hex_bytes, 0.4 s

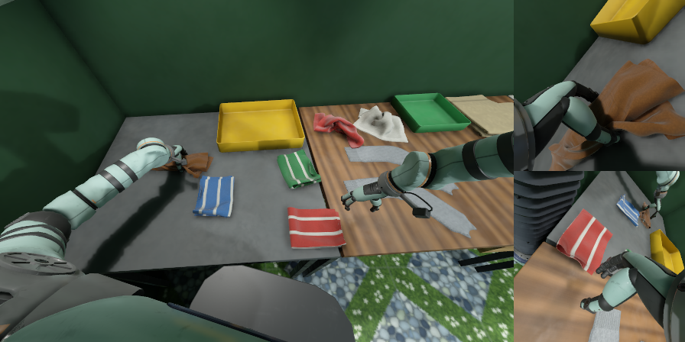R 296 528 236, 23 97 -6, -94 24 25, 53, tips 13 7 104, 18 72 106, 3 72 105. L -315 590 471, -1 100 2, 5 2 -100, 69, tips 13 0 104, 18 -83 106, 4 -80 105. Base. Head 14 49. Camera 1382, -2 81 58, 100 3 0

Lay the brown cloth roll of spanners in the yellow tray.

80080080080080080057A80080080080080080080080080080681B7FE80080080086C80D6C57F47FE8C582E8008327FF800800800800800
